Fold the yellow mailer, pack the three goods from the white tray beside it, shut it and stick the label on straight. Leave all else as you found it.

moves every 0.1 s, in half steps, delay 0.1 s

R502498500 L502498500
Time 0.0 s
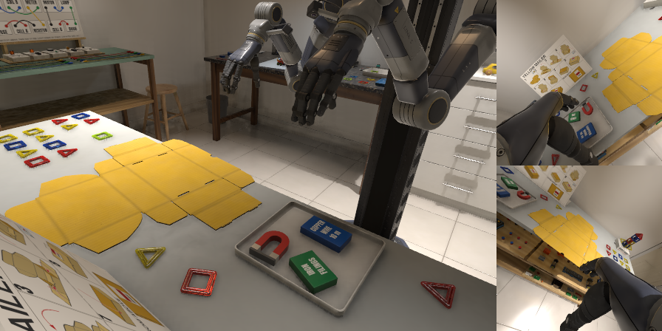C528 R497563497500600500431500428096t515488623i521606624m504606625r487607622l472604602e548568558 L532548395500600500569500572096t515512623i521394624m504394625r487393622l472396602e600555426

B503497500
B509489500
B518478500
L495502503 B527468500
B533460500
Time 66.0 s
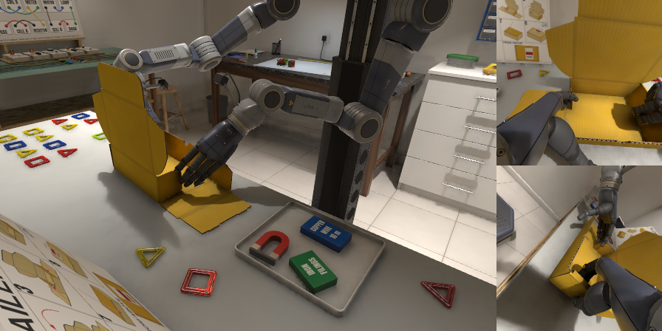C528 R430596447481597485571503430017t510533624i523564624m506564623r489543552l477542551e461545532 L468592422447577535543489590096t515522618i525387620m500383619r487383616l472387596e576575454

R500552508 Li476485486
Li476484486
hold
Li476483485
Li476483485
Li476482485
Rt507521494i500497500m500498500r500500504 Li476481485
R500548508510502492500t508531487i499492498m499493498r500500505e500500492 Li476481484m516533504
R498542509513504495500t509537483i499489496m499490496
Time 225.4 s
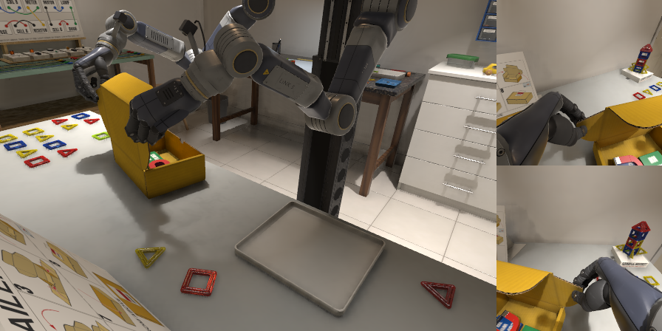C528 R403560449530582451418496443000t515540624i525551625m507553625r490540563l479539557e455556542 L450560389459582540574504568000t515461624i523448626m506447625r490460565l479461559e548559424

Rl501501498 Lt505465481r500500497
Rr500500497l501501498 Lr500500497l500500497
Rr500500497l500500498 Lr500500497
R507498503500508500500 L505500503500492500500r500500497l500500498
R512498508500526500500r500501498l500500498 L510500508500474500500m501515491r500500497l500499498
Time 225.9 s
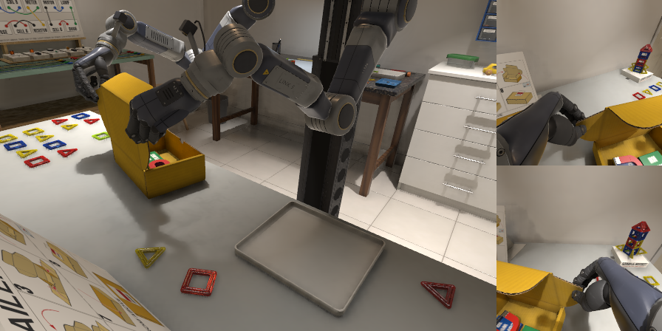C528 R403560449529582451417496444000t515540624i525551625m507553625r490540559l479540554e455556542 L450560389458582540573504568000t515459624i523448626m504447624r490460560l479460555e548559424

R518498508500540500500 L515500513500460500500
R520496508500544500500 L516500515500456500500r500499498l500499498
R520498506500544500500r499501499l500501499e525520494 L512498516500456500500
R520498506500542500500e521518491 L512498516500458500500
R524498505500536500500 L511498520500464500500i495518491m499517489r499499499l500499498
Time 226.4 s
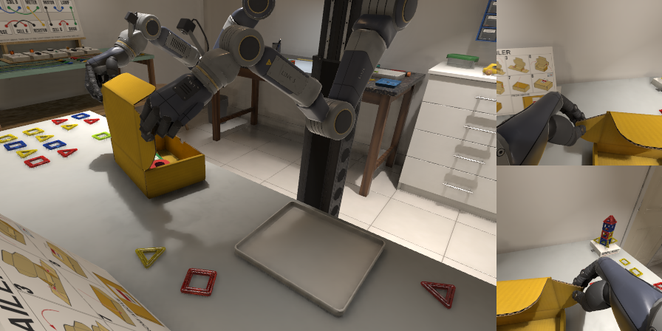C528 R406560451509582443402496479000t514540624i525550625m507554626r490541557l479541552e462563542 L453560392447582521543504590000t514459623i523449625m505446625r491459557l478459552e550565432

R531498503500526500500t507534481m498481488r500501499l500501499 L512498528500474500500
R539498499500516500500 L510498535500482500500
R542498495500510498500 L505500540500490500500m497519489r500498499
R544500488500504498500 L500500545500496500500
R543502482 L494500546
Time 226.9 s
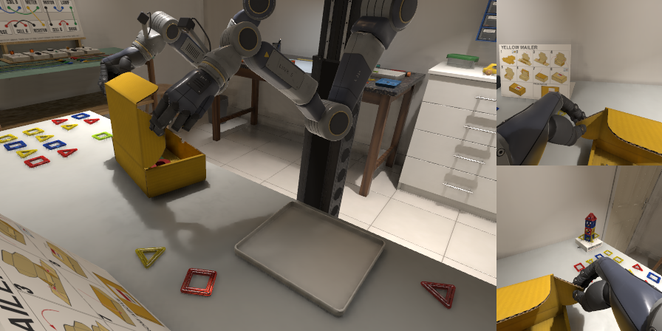C528 R412560453496582443400495500000t515541623i525552626m505553625r490542556l478542551e468567539 L456560398443582509522505597000t516459624i526447626m507447624r490458556l478458551e551568438

R542504484500492500500t503520491i496488495m500491495r500501500 L497502542500506500500t502480492i495513495m499508496
R539506491500484500500t498503499i499497499m500502501r500501500 L502504538502516500500t498497499i499503499m501498501r500501500
R539506493500476498500t496500499i500498499m500506502r500499500 L504506536502524500500t496500499i500501499m502494501
R538506487502468498500t496500499i500499499m500508502r500499500 L498506535500532500500t496500499i501501499m501492502
R536506478502464500500t495500498i500499498m500507501e494496512 L490506537500538500500t496500499i501501499m501493501
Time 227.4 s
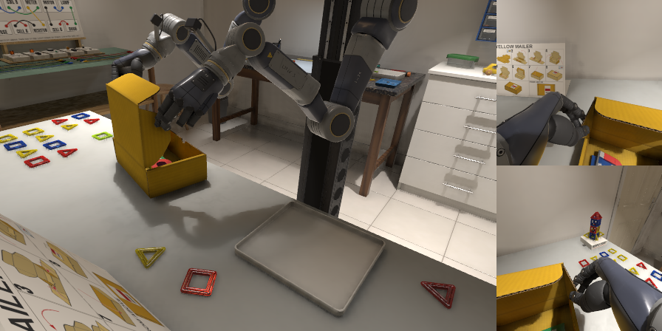C528 R420561452501582442400495491006t519535625i525559627m505552624r490542556l478542551e472570539 L457561406444582514531505595005t520464625i525440627m507448623r490458556l478458551e553570441

R534508470500460500500t495498498i500502498m500508500r500500502l500499501e488492511 L482508539502538500500t494502499i500497498m500492501r500501502l500501501
R531508473500464498500t494490498i500508497m500515500r500500504l500499504 L480506531502534500500t495510498i500491497m500485501r500503503l501503503
R516502488502478500500t499479501i499519498m500520501r500499503l500499503 L493500514500522500500t498521500i500480498m500479501r500501506l500501504
R499498506500484500500t500482501i500523498m501518501r500499506l501499505 L507496496500516500500t500519500i498477497m499482500l500501503
R478496532500484500500t501489501i498520498l500500503 L528496469500516500500i497479497m499489500r500500503l500500506
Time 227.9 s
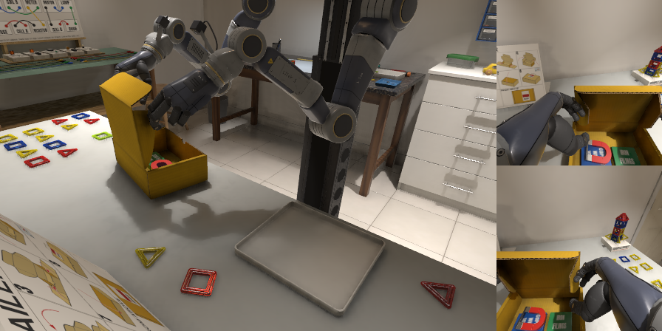C528 R426562448516582445406496465038t514520624i524573624m506573625r490541560l478541554e471569542 L454562412450582528554504584037t514479624i525427625m507427625r490460560l478460554e554570439

R458494542500482502500i498515498r500500504l500500503 L533494447498518500500i497485498r500500502
R451490536501478506500i498506500r500500502l500500502 L526492443494522501500r500500502
R458488522501476514500i500495502r500500502 L514488452486524503500i500504502r500500502
R476488510501476524500i501491503 L504486472475524506500i501509503r500500502
R490486502501476533500i501491502l501500501 L502486489467524507500i501510503r500500502
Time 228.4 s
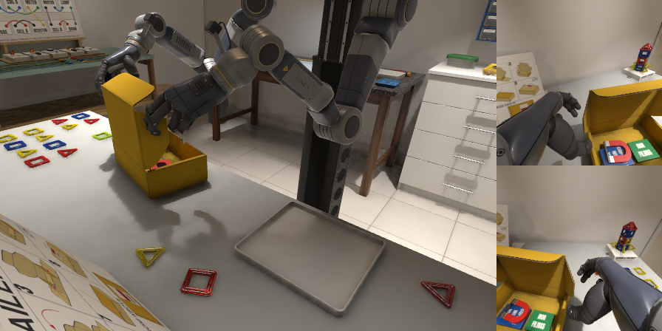C528 R415560456520584450416489448055t515513625i523587624m506580626r490540565l478540558e466565547 L460560400455584531570511571056t515487624i522412623m506420625r490460564l478461559e556568433

R498484498500476537500e499494513 L499484496465524508500
R497484497500476537500l500499501e499494513 L499484494465522508500
R495486497500476537500l500499501e498496511 L497486495465522508500
R495486497500476537500 L497488495464524506500
R495484497500478537500 L497486495464524506500
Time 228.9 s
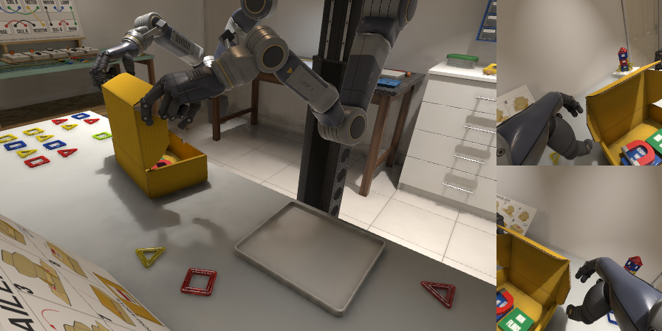C528 R412556455502588453439464430052t515513625i523580626m506580626r490540566l478539559e466564550 L459556397454588512582536545052t515487624i523420626m506420625r490460566l478461559e558568432

R498488498500482529500 L499488496471520507500
R500494500501490514500
hold
L502498502
hold
hold
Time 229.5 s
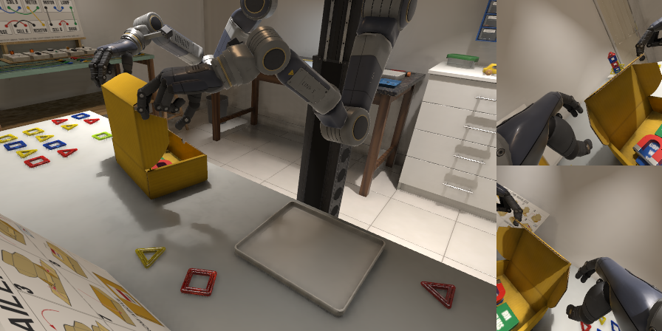C528 R411554455492588453454455424052t515513625i523580626m506580626r490540566l479539560e465563552 L458554396452588502585545529052t515487624i523420626m506420625r490460566l478461559e560568430

hold
L502498502
hold
L502498502
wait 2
R496504474 L482504492
R492510448 L462510488498500502500
R506508445 L460508505
R523502456498500502500 L469502527
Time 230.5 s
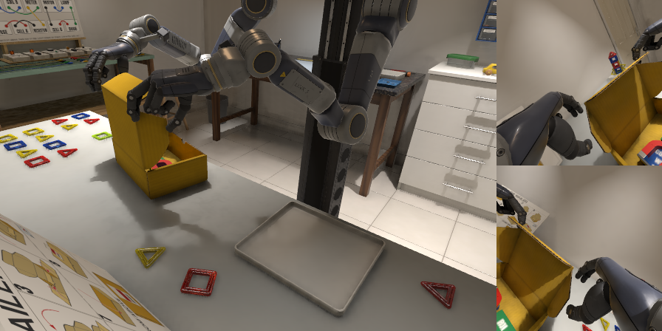C528 R410556448492588453454455424052t515513625i523580626m506580626r490540566l479539560e463562549 L453556395452588502584546528052t515487624i523420626m506420625r490460566l478461559e557567429

R533496466 L476496538
R537496473496500501500t501500500 L483498541500500502500
R538506485487496499500 L494506538503504512500i501500500
R535516500477490497500e548530514 L509516533507508521500t501498500
R532520513472486496500t502502500 L522520526510512528500
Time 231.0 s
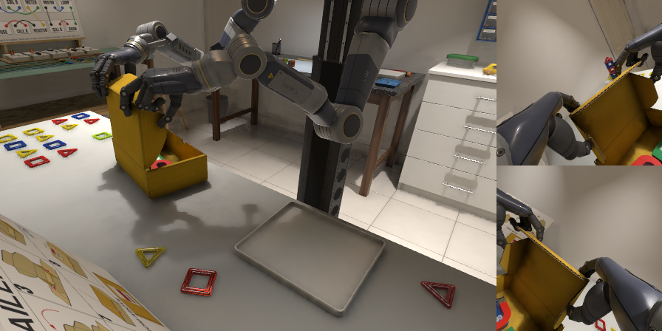C528 R418557441493585447455450426053t514512624i523580626m506580626r490540566l479539560e466565545 L447557405447585504582550527053t514488624i524419626m506420625r490460566l478461559e556568432

R527520521468486495500 L529520520513516530500
R525524521468484495500t503501500 L530524516513516530500t502499501
R523526521468484495500 L528526514511516532500
R523526521467482497500 L528530514509518533500
R523528519467482499500 L526532515509518531500t502500500i500502499
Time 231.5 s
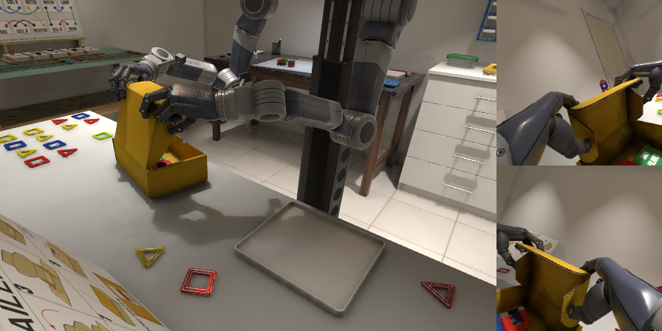C528 R426563445506565424463431438051t515514624i524581626m506580626r490540566l479539560e484574548 L454562411427565522569569522051t514486625i524419626m506420625r490460566l478461559e569575441

R523532519468482503500 L526534515507518531500
R522534518468482505500 L524536517504518534500t502501500i499503500
R522536518468484505500t502499500 L524538517502516534500
R522534516469486507500 L522536516499514533500t502501500
R512520510481492506500 L514522509499510521500t502501500
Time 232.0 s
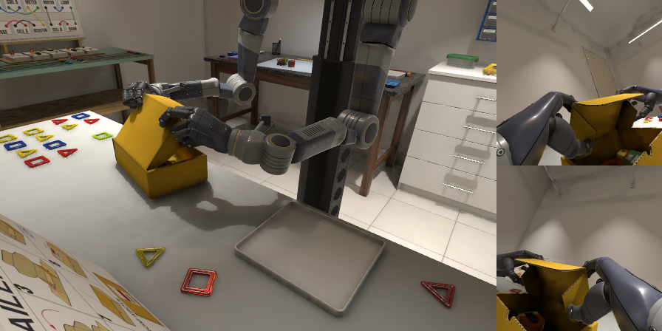C528 R432571450518539410474413457052t515514624i524581626m506580626r490540566l479539560e493577543 L460571416416539537547587516052t515486625i524419625m506420625r490460566l478461559e573577447

R505506503494496501500
Rt502500500i500498499 Li500503500
hold
hold
Ri500498500 Lt501500500
L508496492i500503499
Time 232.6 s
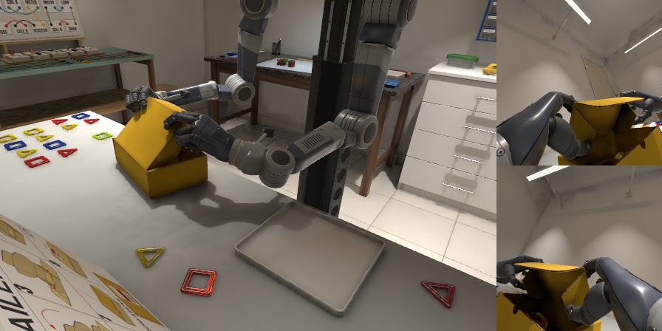C528 R432573451520534408477411462053t515513624i524581625m506580626r490540566l479539560e493577543 L461573416415535539543589514053t516487625i524419626m506420625r490460566l478461559e572577447

L521492473
L533482456
L543470447t500499500
L540464460496492491500t499495500i500505501m500505500
L526466488490480476500t499495500i500504501
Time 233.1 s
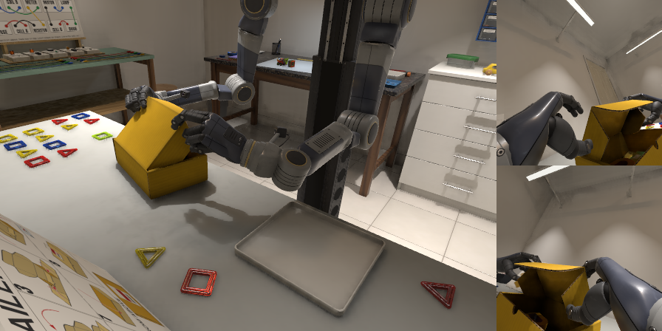C528 R432573451520534408476411461053t516513624i524581625m506580626r490540566l479539560e493577543 L468568406415536538544589514051t516487625i524422625m506420625r490460566l478461559e572576444

Rt501500501i500497501 L516468509486470464500t499495500
L514466517483466461500t500494500i500503500m500502500
L513468520483466463500t500498500i500500499
Rt500501500 L508472519486468464500t500492498i500504499m500504499l501500500
L506474517486468464500t500501500i500499500m500501500
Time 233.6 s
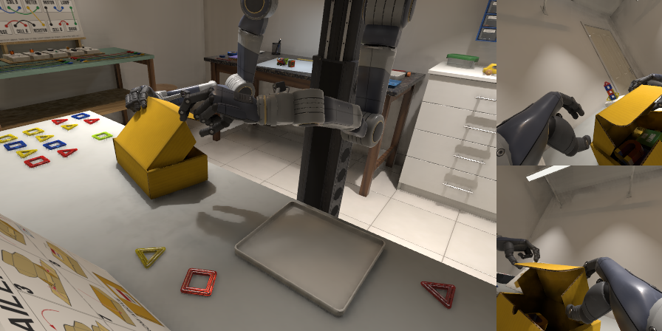C528 R432573451520534408476411462052t516513625i524581626m506580626r490540566l479539560e493577543 L472561408426567507567572519039t515480625i524427625m506425625r490460566l478461559e579578453

Ri500497499 L502478518484470465500t500501500
L500480518484470467500
L488484529493474467500
L468486550501482467500
Ri500496500 L449492565507488468500
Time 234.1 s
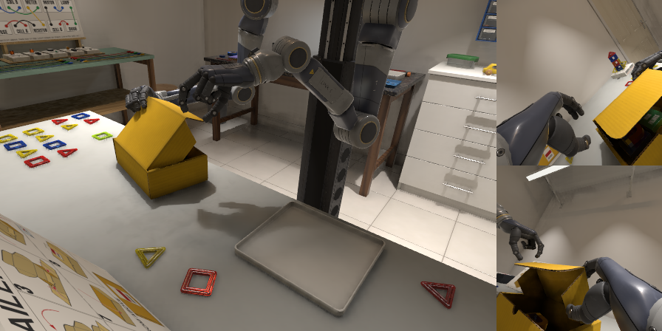C528 R432573451520534408476411461052t515514625i524581625m506580626r490540566l479539560e493577543 L471556414452586484581550531038t515480624i524426625m506426625r490460566l479460559e574577449

L437500574511492469500
Rt500500499 L432504579514494470500
L430504579514494470500
R494496510t499500499 L431504577514494470500
R479492525 L433506577514494470500
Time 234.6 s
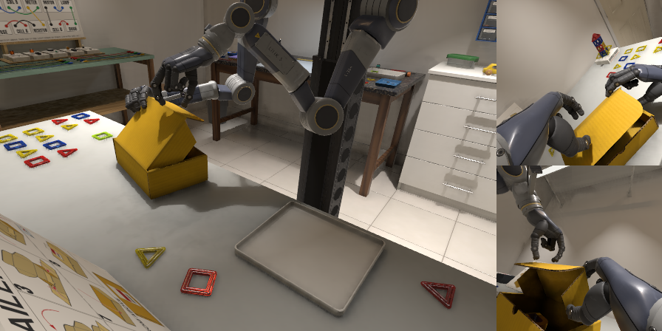C528 R432573451520534408476411461052t515513624i524581626m506580626r490540566l479539560e493577543 L453557436481598492589520542038t515480624i524426625m506426625r490460566l479460559e546566441

R464484539i500496499 L452516558508496482500
R456474549i500497499 L478528530
R455474539509498504500t500492501i500508500m500509500e451480527 L497526507
R463482517526492506500t500483501i500520501m500518500
R466492502536488506500t501480500i500527499m500524499
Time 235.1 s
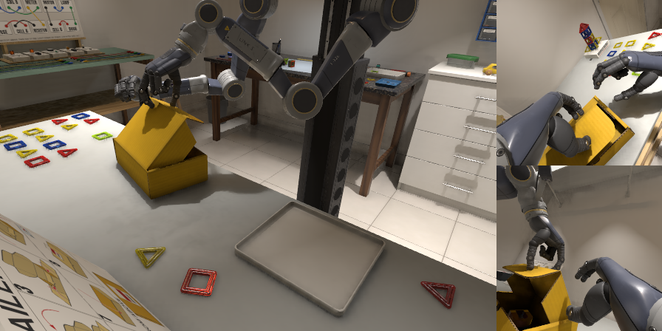C528 R421568461521540411479413456059t514509624i524582625m506584626r490540566l479539560e485574547 L445562446493600496589508545040t515481624i524426625m506426625r490460566l479460559e534558444

R467498491541486507500t501482498m500518499
R468500487543486507500
R468500485544486506500 L504504499
R470500484545486508500
R470500484543486509500 L504502499t499499500
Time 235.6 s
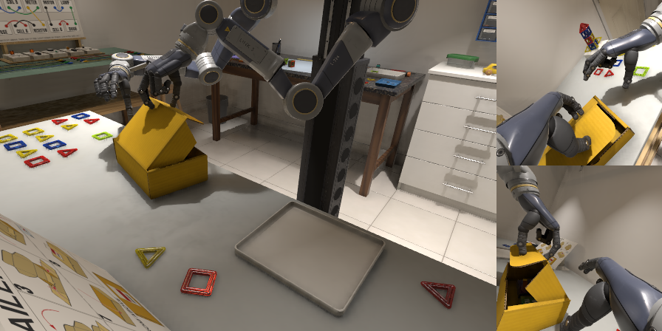C528 R412570459528573437492437423096t515488623i524605624m507606625r490540566l479539560e463561552 L444562446492600496589508545040t515481624i524426625m506426625r490460566l479460559e534558444

R474504483543486509500
R480508482543486509500e434426470
R490518474532490507500
R500534465517496504500 Lt500498500
R511550459
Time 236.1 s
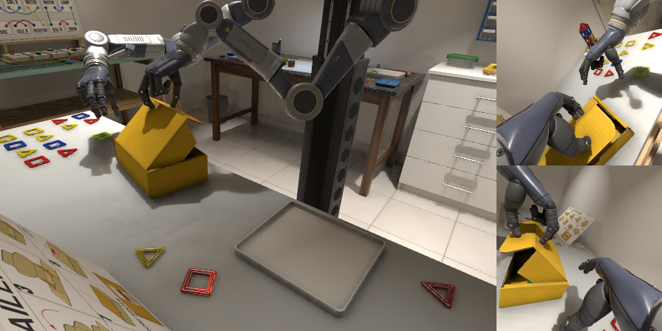C528 R406574454528591471506468405096t515488623i524605624m507606625r490540566l479539560e445543545 L444562446492600496589509545040t515481624i524426625m506426625r490460566l479460559e535558444

R521560456
R527560457
R529554463
R530540477
R532524495e512516508
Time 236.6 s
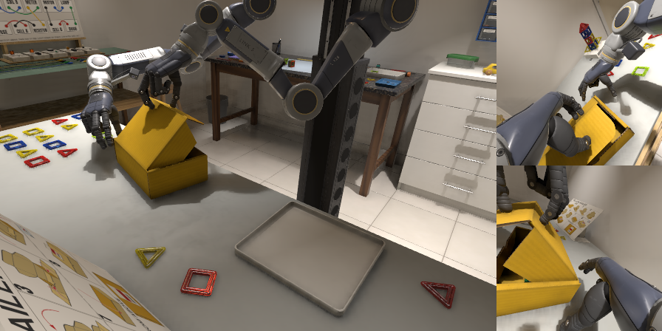C528 R411590443528592472506469405096t515488623i524605624m507606625r490540566l479539560e447548536 L445562446492600496589508545040t515481625i524426625m506426625r490460566l479460559e535558444

R523510503
R511502504 Li501500501
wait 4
Li499501499
hold
hold
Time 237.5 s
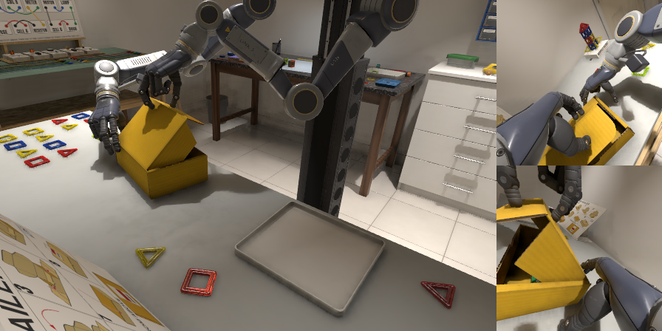C528 R415593443528592472506469405096t515488623i524606624m507606625r490540566l479539560e449550538 L445562446492600496589509545039t515480625i524426626m506426625r490460566l479460559e535558444

hold
hold
L504500499498500502500
Lt499499499
L502500500500500500500
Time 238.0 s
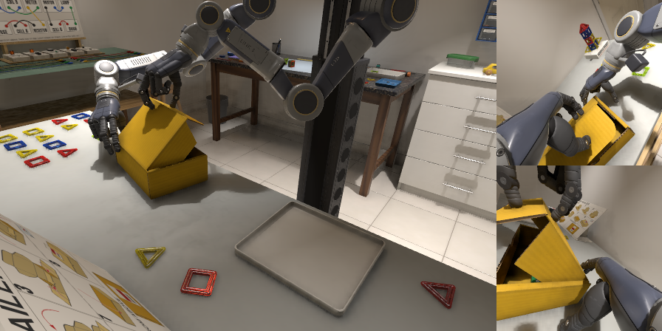C528 R415593443528592472506469405096t515488623i524606624m507606625r490540566l479539560e449550538 L445563446492600496589509545039t515480624i524426625m506426625r490460566l479460559e535559444

hold
L504498499
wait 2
Lt500500501
hold
Lt501501501
hold
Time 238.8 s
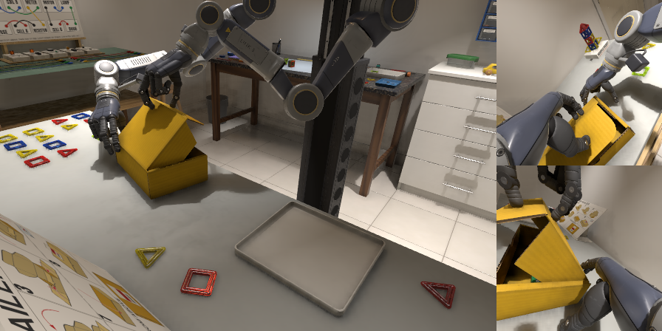C528 R415593443528592472506469405096t515488623i524606624m507606625r490540566l479539560e449550538 L445562446492600496589509545039t515480625i524426625m506426625r490460566l479460559e535559444

hold
L504504501493500514500
L509508504486500530500
L512510506483500535500
L511510504483500535500
R502498500 L509514502483500533500
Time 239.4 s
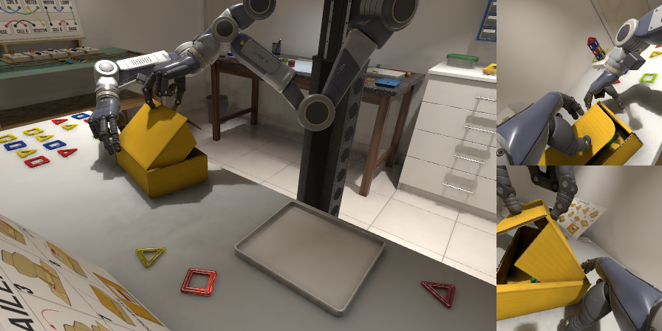C528 R415593443528592472506469405096t515488623i524606624m507606625r490540566l479539560e449550538 L445564446472595486585531543039t515481625i524426625m506426625r490460566l479460559e543565445

L509516502485500532500
L506520501487500532500
L504524499486500530500
L502532498487500523500
L502538498490500521500t500500499
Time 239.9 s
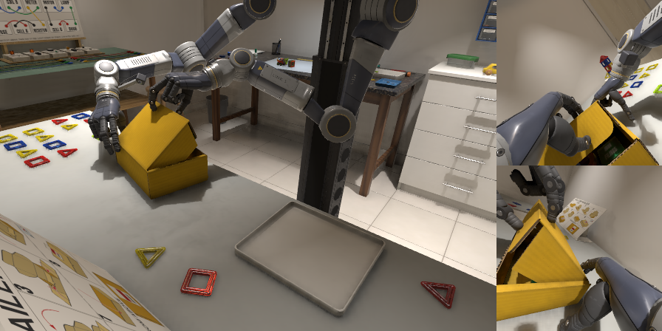C528 R415592443528592472506469405096t515488623i524606624m507606625r490540566l479539560e449550538 L445568446447581473572559536039t515481625i524426625m506426625r490460566l479460559e560574449

L508542500489500523500
L514542507487500525500t499502499i500498500m500498500
L516534507493502514500t499503500
L515524503502502498500i500498500
L514512497508500482500t499502501i501499501
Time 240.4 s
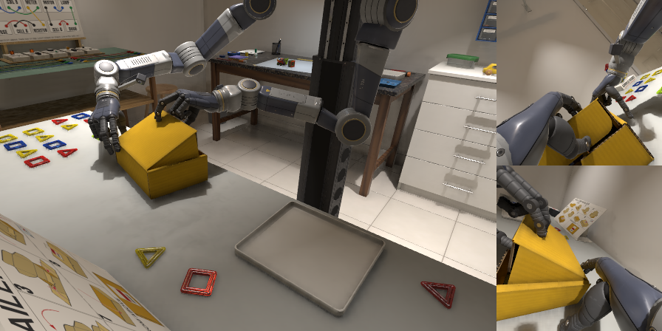C528 R415592443528592472506469405096t515488623i524606624m507606625r490540566l479539560e449550538 L447577447435569468562572530043t516482624i524423625m506424625r490460566l479460559e572578454

L513506493514498472500t499506500i500496500m500495500
L511504495515498468500t498505500
L512508499517500465500t498505500i499498500m500496500
L511510504517502465500t500501500
L509510504517500465500t501499500
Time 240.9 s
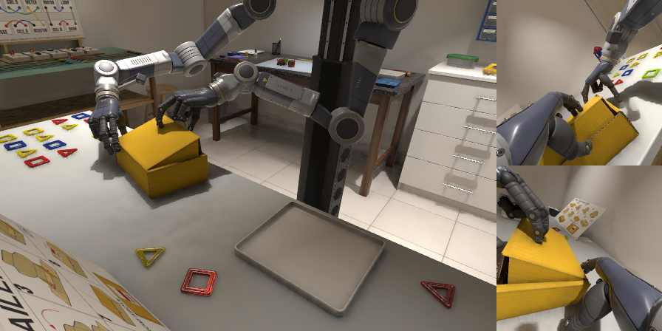C528 R415593443528592472506469405096t515488623i524606624m507606625r490540566l479539560e449550538 L451580447457588478578548539056t514489624i524417626m507417625r490460566l479460559e567576452

L507512503517500467500i500503500m500502500e450482476
L505512503517500467500
L502514502515500466500i500504499m500504500
L500516502516500470500m499504500
L502512502510500481500m499504500
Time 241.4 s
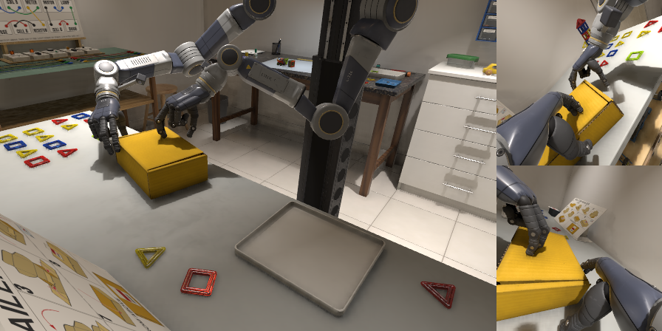C528 R415593443528592472506469405096t515488623i524606624m507606625r490540566l479539560e449550538 L452584448487599493589515544054t515487624i524420625m507417625r490460566l479460559e554571447

Lm500504500
Li500499500
Lm500505500
hold
Lm500506500
hold
hold
L504506501m500506500
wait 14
R493470504 L504474501m500504501
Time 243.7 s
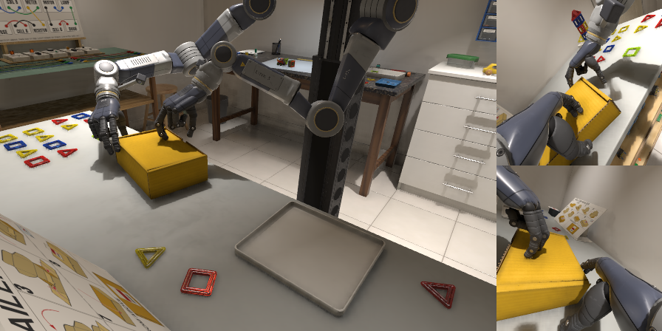C528 R415593443528592472506469405096t515488623i524606624m507606625r490540566l479539560e449550538 L452584448491600495589510544052t515487624i524420625m506420625r490460566l479460559e550569446

R482442510 L506442499t500496500i500504500m500506500
R483422524 L510428481498500502500t500489500i500510500m500506500
R492414539502500502500t500510502i500492502m500495501e483470535 L522436462497500505500i500506500m500506499
R510418553508504508500t500518501i500483501m500487500e493474559 L534446441496498509500t500496500i500504500m500504500
R527430566516508517500t500517501e505480575 L541452425494498512500t500497500i500503500m500502500
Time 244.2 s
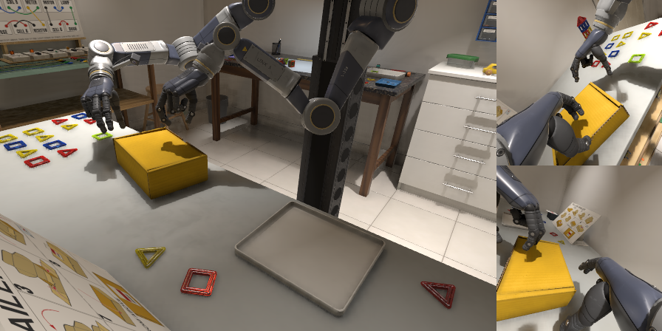C528 R411577448527592472506470405096t515489623i524604624m507605625r490540566l479539560e446545543 L455571444490599495589511544036t515479624i524427625m506428625r490460566l479460559e547567443

R537438572521510522500t500512500i500489500m500489500e509478578 L543456419494498512500t500495499m500503499
R539440575523512521500t500513500i500488500m500488500 L543458419494498512500t500499500i500502500m500501500
R542442577523512521500t500515500i500487500m500488500 L543456419494498512500t500494499i499502500m500504499
R538448569521512522500t500514500i500488500m500488500 L541460425494498510500t501487497i499506499m500507498r500500497l500500498
R524468542513506513500t500510500i500490500m500488500 L525476455497498507500t500501501i500500501m500499501r500500501l500501500
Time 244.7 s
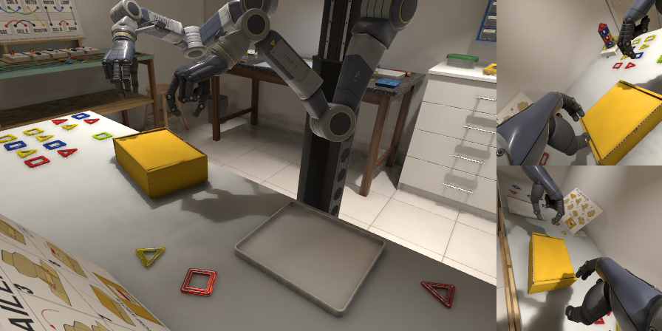C528 R419560469506599489499489401054t515514624i524580625m506585625r490540566l479539560e448539564 L465559422480597489586523545029t515475624i524430625m506431625r490460566l479460559e554569439

R509490514t500502500i500495500m500488500 L509492486m500496501r500500501
R502498500502500500500t500502500i500496500m500495500 Lt499509502
Rt500498500i500499500m499500500 Ll500500501
Rt500506499i499496499m500499499r500500499l500500499
Rt500501500i500499500m500498500r500500501l501500500
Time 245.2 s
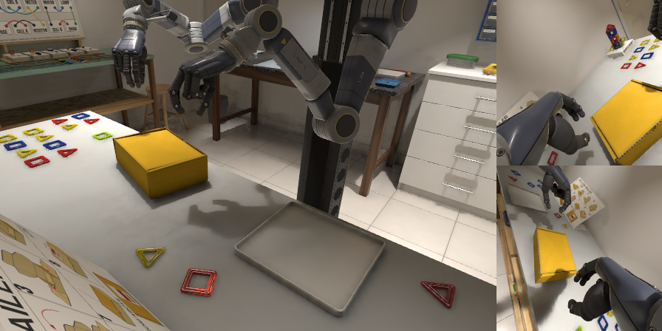C528 R421556475500600495496495400034t515522624i524571625m506572625r490540566l479539560e449536568 L468556416477597488585526545030t515476624i524431626m506430625r490460566l479461559e556570437

Rt500506499i500497499m500496499r500500499l500500499
R504498499t500499501i500501501m500499501r500500501l500500501
hold
R504498499
Rt500499500 L504498499
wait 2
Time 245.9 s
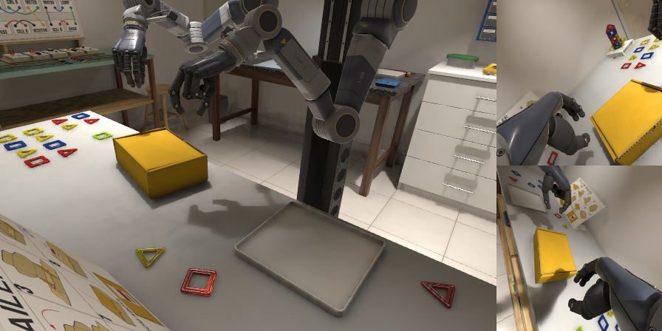C528 R422556475500600495497495400031t515524625i523570626m506570626r490540566l478539560e449536568 L468556416477597488585526545031t515476624i524431626m506430625r490460566l479461560e556570437

B500503499
B499512495
B498525489
B496537484
B495548481
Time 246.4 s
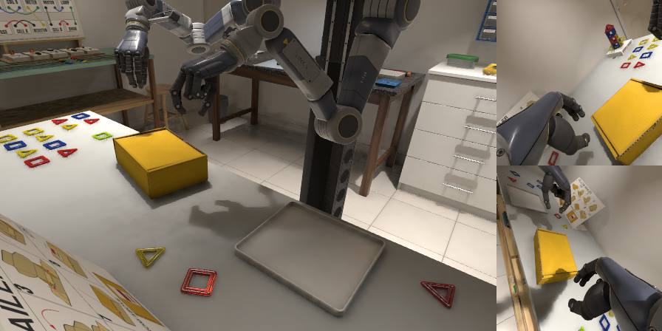C528 R424556474500600494495495400031t515524625i523570626m506570626r490540566l478539560e454536566 L470556415477597488586526544031t515476624i524431626m506430625r490460566l479461560e559570434

B495555478
B496559476
R498500500 B496560475
B495559475
B495555477
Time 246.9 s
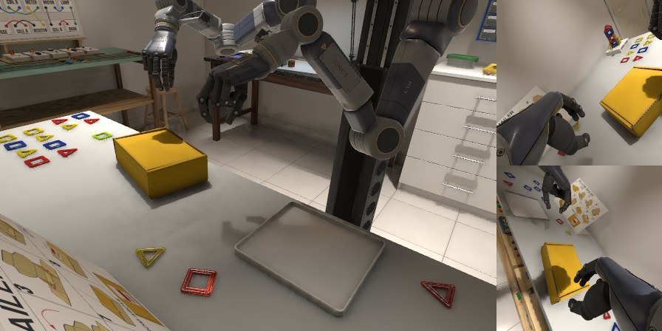C528 R446556465499600495486495401031t515524625i523570626m506570626r490540566l478539560e482536555 L486556402476597491589526536031t515476624i524431626m506430625r490460566l479461560e575570414

B496547481
B497537485
B498526489
B499513494
hold
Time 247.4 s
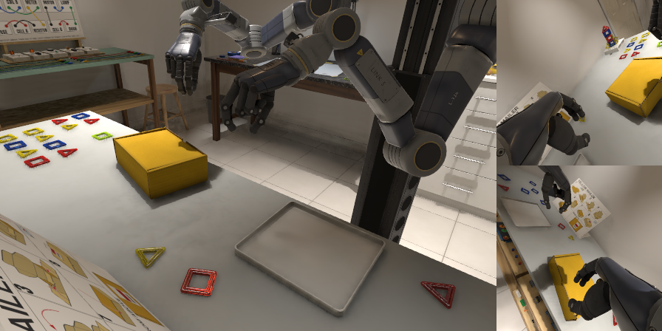C528 R462555457498600495480495402031t515524625i523570626m506570626r490540566l478539560e504536545 L498556391475597493592526530031t515476624i524431626m506430625r490460566l479461560e587570398

hold
hold
hold
hold
L531504448497494505500
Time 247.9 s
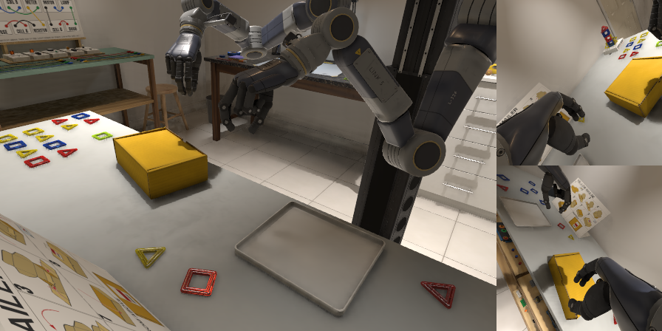C528 R461556458499600495479495402031t515524625i523570626m506570626r490540566l478539560e505536545 L497556392475597492592526530031t515476624i524431626m506430625r490460566l479461560e587570398

L556508401495488507500
L565508387496486509500
L565508387494484510500
L565508387494484508500
L565508387494486508500
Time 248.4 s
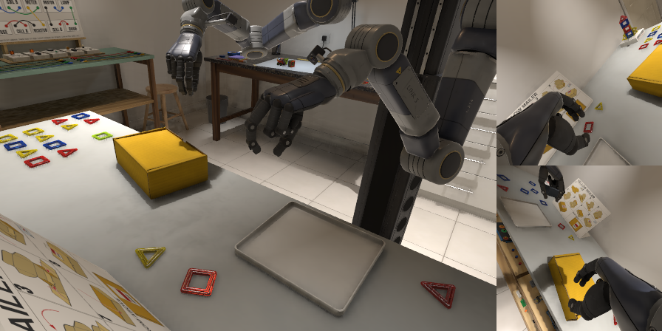C528 R462556458499600495479495402031t515524625i523570626m506570626r490540566l478539560e505536545 L510558368470594486586533538031t515476624i524431626m506430625r490460566l479461560e599574399

L565510387494486510500
L565510387494484510500
L563510389494484508500
L563510389494486508500
L563510387494486510500
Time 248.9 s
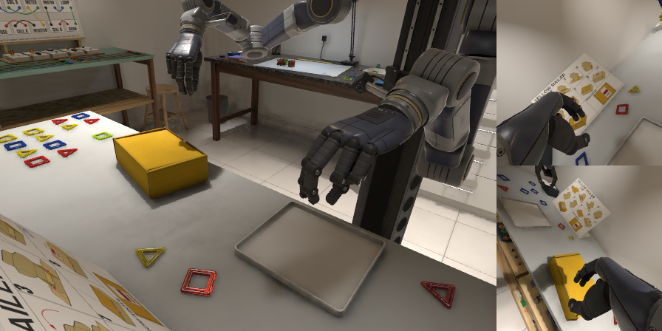C528 R462556458499600495479495402031t515524625i523570626m506570626r490540566l478539560e505536545 L527560336466591476577542548031t515476624i524431626m506430625r490460566l479461560e607576399

L563508387492484510500
L565508387492484508500
L565508389494484508500
L563510389494484510500
L563510389494486510500
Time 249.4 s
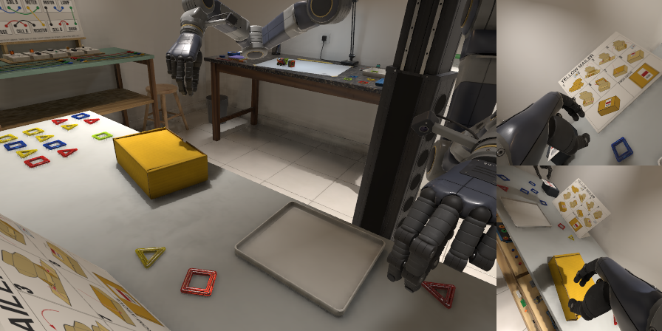C528 R462556458499600495479495402031t515524625i523570626m506570626r490540566l478539560e505536545 L544563304463586466566551555031t515476624i524431626m506430625r490460566l479461560e608575393

L563508389494486510500
L561508390494484508500
L561510390494484508500
L559508397494486508500
L537504438495490505500
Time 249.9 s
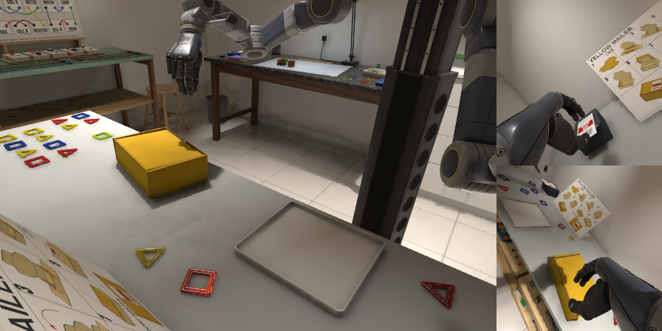C528 R462556457499600495479495402031t515524625i523570626m506570626r490540566l478539560e505536545 L561566273461581456554559561031t515476624i524431626m506430625r490460566l479461560e608569380

L512500481
hold
hold
hold
hold
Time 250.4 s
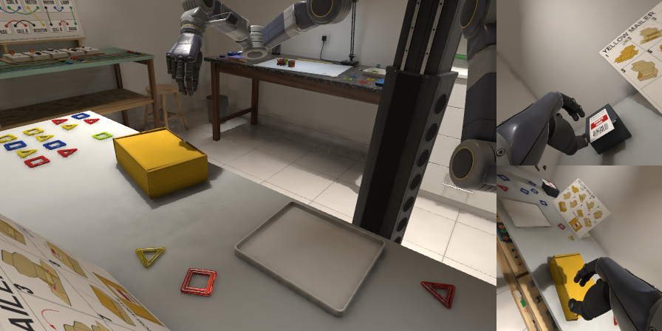C528 R462556457499600495479495402031t515524625i523570626m506570626r490540566l478539560e505536545 L566566264461579453550561562031t515476624i524431626m506430625r490460566l479461560e609566375

L498500502
hold
L498498502
hold
hold
